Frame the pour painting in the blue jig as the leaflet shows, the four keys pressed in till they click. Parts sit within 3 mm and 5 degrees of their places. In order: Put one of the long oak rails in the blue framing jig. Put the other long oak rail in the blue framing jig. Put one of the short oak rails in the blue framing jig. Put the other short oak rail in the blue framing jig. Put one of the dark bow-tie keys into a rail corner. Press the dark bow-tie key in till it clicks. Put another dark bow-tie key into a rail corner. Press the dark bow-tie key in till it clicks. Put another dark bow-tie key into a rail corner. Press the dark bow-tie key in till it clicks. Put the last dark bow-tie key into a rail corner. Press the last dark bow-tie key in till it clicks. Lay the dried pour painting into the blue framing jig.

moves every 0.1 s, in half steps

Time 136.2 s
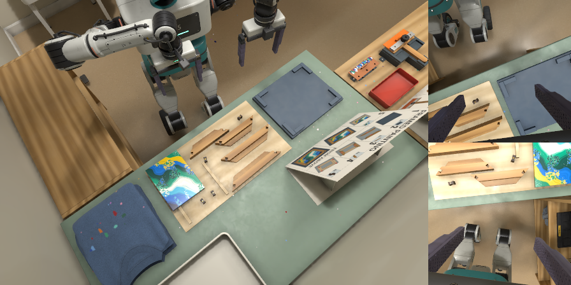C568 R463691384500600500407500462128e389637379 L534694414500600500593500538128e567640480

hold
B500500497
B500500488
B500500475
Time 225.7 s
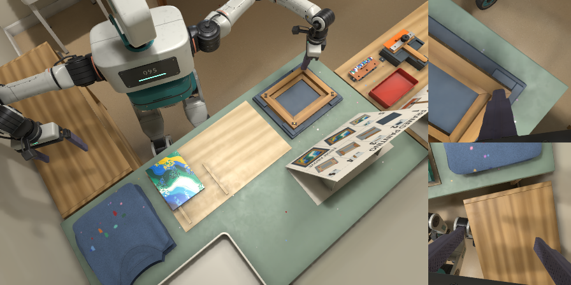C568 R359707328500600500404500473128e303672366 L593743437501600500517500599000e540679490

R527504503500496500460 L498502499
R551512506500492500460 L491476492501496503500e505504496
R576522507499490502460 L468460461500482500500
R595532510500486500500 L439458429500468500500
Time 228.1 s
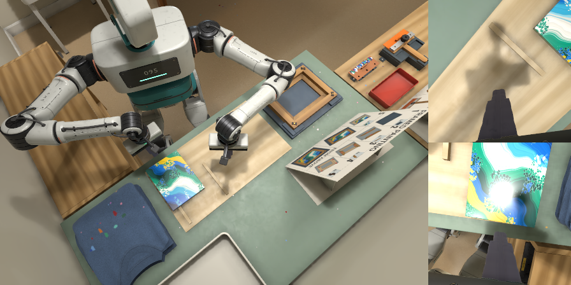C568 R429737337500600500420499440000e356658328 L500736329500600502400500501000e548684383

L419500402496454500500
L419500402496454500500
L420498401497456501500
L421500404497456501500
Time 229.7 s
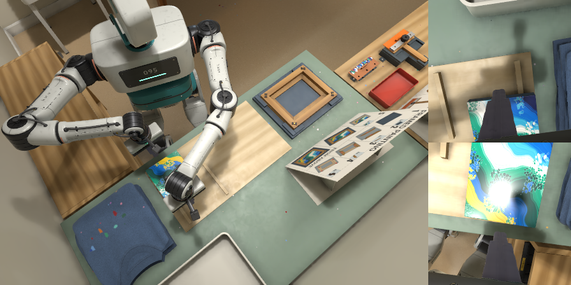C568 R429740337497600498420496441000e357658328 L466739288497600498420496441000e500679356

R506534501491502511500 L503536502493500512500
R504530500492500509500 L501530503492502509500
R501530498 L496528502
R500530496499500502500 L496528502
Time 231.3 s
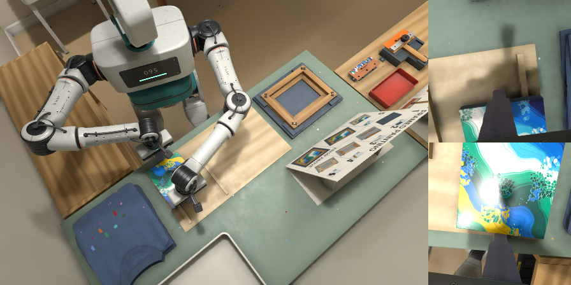C568 R432749334491599495420489441000e367662325 L463748291493599493420490441000e511687359

R505454492503500492500 L494458506507500497500
R508430491505498489500 L501434506510498492500
R516420489506496487500e468474513 L516422505511496490500
R540440478505484489500e506482506 L551440506509486494500
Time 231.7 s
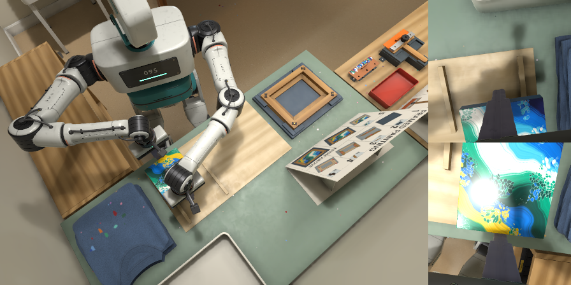C568 R434735332498600500421498438000e362658327 L467735291499600498421498438000e505679357

R565466468501474494500e543496496 L590468507507474497500
R581486461499470497500e566508492 L613488507504468500500
R582494459499468497500e574510494 L615496508503468502500
R583496458499466497500e578510499 L613498512502468501500
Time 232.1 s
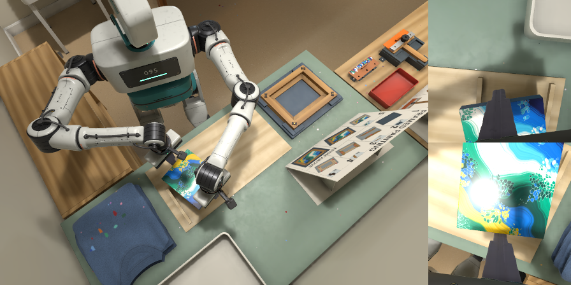C568 R451732325499600501438500422000e374659326 L491732292500600500438500421000e517677361

R586498457499466497500 L613498512502468501500
R588498458497466498500 L610500512502468501500
R586498457497468498500 L606500512502466501500
R586500457498468496500 L601500511502468501500
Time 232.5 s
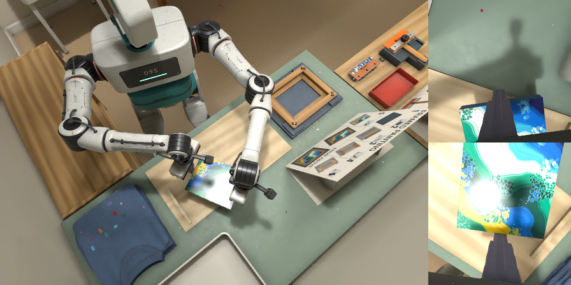C568 R469732316499600501459501409000e393663328 L516732295500600500460500408000e529677367

R581500461498470496500 L592498511500472500500
R561498470497478498500 L567498509500478500500
R539498482497488498500 L541498507500486500500
R520500491498494496500 L517498503
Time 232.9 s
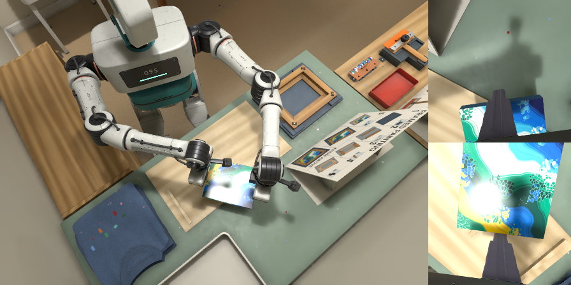C568 R480732310499600501473500404000e409667333 L529733296501600500473500404000e534677370

hold
hold
R503498499 L496498500501500503500
hold
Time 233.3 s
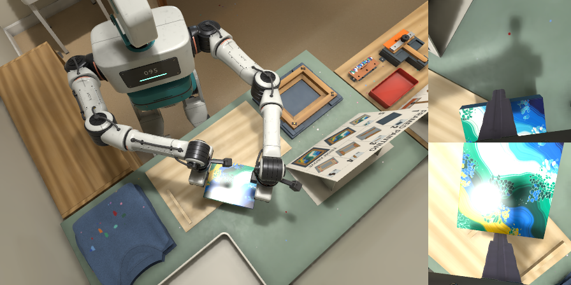C568 R480733310500600500473500404000e409667333 L530732296500600500474500404000e534677371

hold
hold
B501500505
B502500515
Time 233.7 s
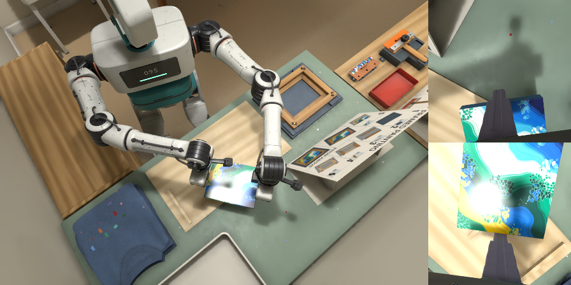C568 R481733310500600500475500403000e409667333 L531732297500600500475500403000e535677371

B503500526
L497500501 B504500535
R503498502 L496498502 B505500544
L497498501 B506500553
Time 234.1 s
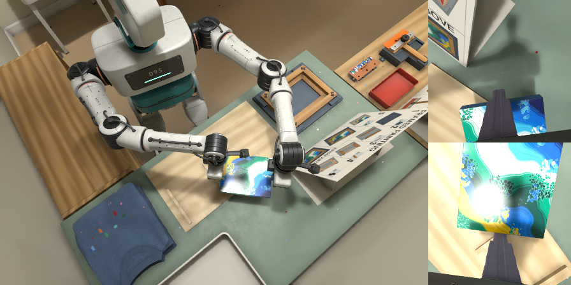C568 R495733316500600500486500401000e420667330 L547732309500600500486500401000e541677381

R505498503 L499498502 B507501561
B508501567
B508501572
R502500501 L496500500500500500500 B508500575
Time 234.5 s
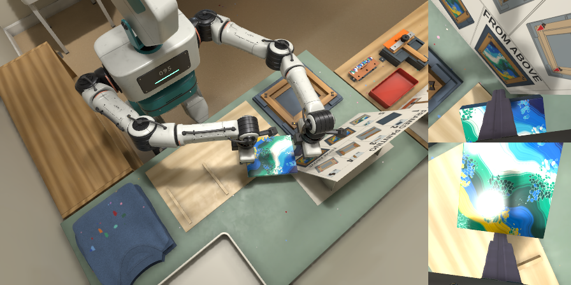C568 R519732330500600500507500400000e441667328 L571732333500600500507500400000e549677402

B509500577
B509501579
B509501579
B509501577
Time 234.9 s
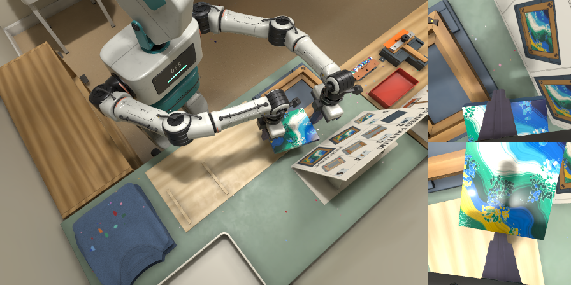C568 R542733351500600500531500405000e466667331 L591733367501600500531500405000e554677429

B508500573
B508500568
B507500563
B506501556
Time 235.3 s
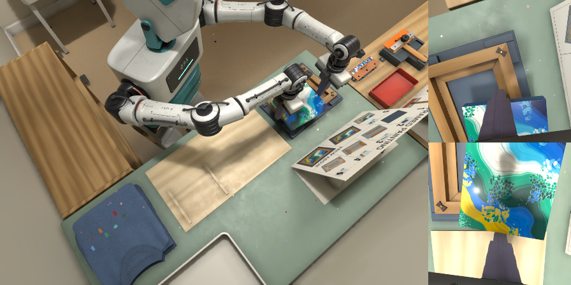C568 R556733373500600500549500413000e487667338 L601733399501600500550500413000e552677452

L496498495 B505501548
R500498500 B505500538
B504500529
L495498492 B502500519
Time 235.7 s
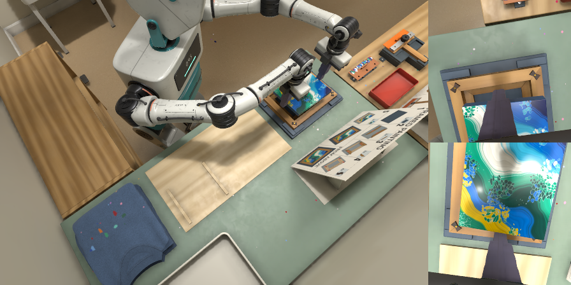C568 R562733385500600500558500419000e499667344 L604733416501600500559500419000e549677465

B501500509
R500498500 L495498492
hold
hold
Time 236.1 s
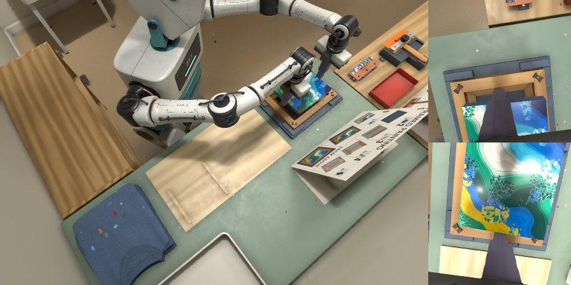C568 R562733386500600500559500419000e500667344 L604733417501600501559500420000e548677466

hold
L498498496
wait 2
R499516502505498503500 L498516503505498503500
R500534504510498506500 L497532508510498506500
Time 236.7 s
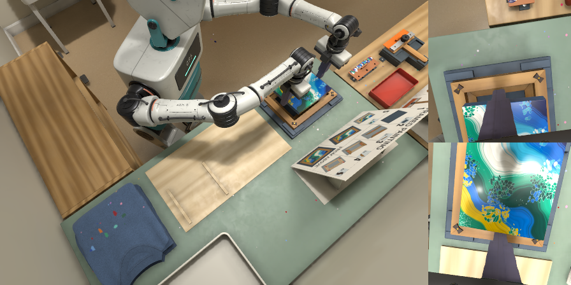C568 R562734386499600501560502420000e500668344 L604734417500600502560502420000e548678465

R501540503510498506500 L499540506509498508500
R501536503507498504500 L498536503506498506500
R499528502503500502500 L497528501
R499520502 L498522499502500501500
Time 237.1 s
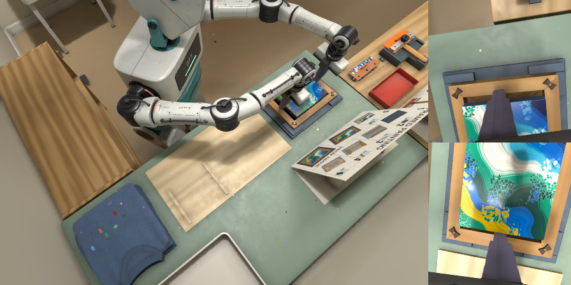C568 R562742386495600506560508421000e501674344 L604742418496600507561508421000e548681461

R500512500
L501502498
R498498499 L502498501
R495498497 L503498502
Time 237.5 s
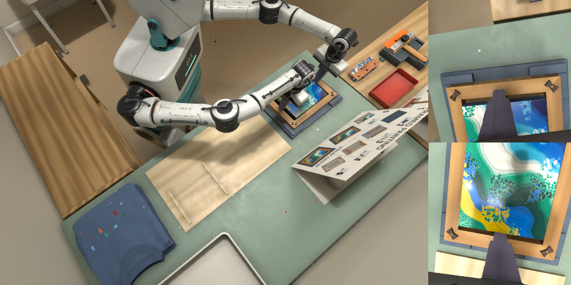C568 R562743386495600506560508421000e501675343 L604743418495600508561509421000e548681460

R495498497 L505498503
R496500495 L505500503
R495500497 L504500505
R495500497 L504500505
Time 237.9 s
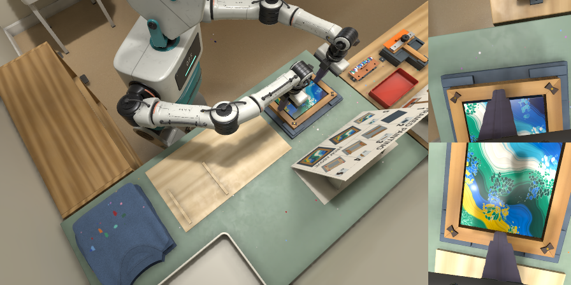C568 R561743385495600506560508420000e501675341 L605743419495600507561509421000e548681460

hold
R498500499 L502500501
hold
hold
R498482499 L502482501
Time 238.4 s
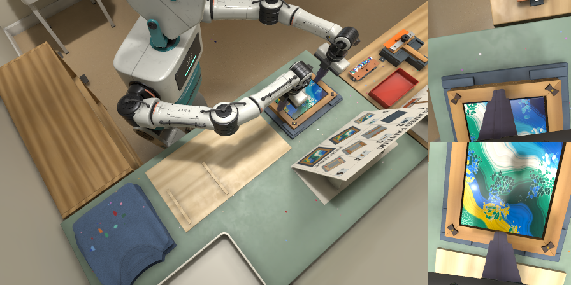C568 R560743385495600506560508421000e500675341 L605743420495600508561509421000e548681459

R497460498500500500540 L503460502500500500540
R498436496500500500540e497464505 L502436501500500500540
R499422497500500500540e495454511 L500422500500500500540
R497416501500500500540 L500416500500500500540
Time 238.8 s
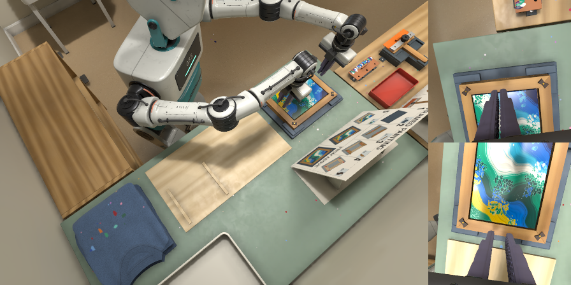C568 R560728385495600507560508420032e499668341 L606728420496600507561508421015e547675457

R497422501500500500540 L500422500500500500540
R500444500499500502530 L498442499500500500540
R502466501 L500464500500500500526
R502484501 L502484501
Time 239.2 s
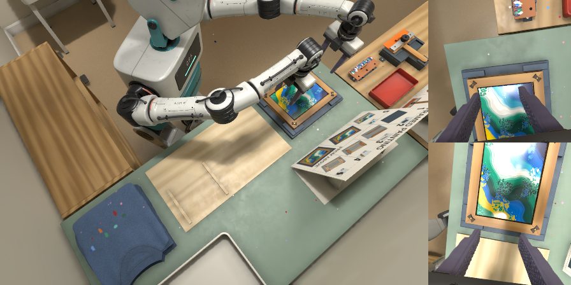C568 R560717385495600506560508420070e499662345 L606717420495600507561508421070e545667451

hold
hold
hold
hold
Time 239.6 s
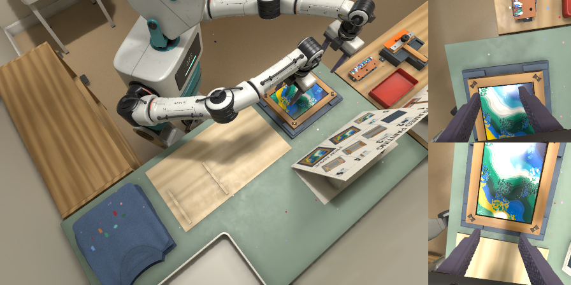C568 R560717385494600506560508420070e499662345 L606717420495600507561508421070e545667451

hold
hold
hold
hold
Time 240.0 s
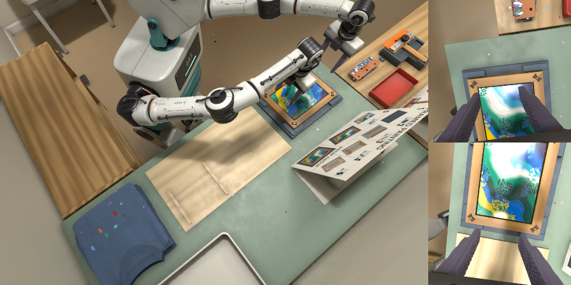C568 R560717385494600506560508420070e499662345 L606717420495600507561508421070e545667451

done
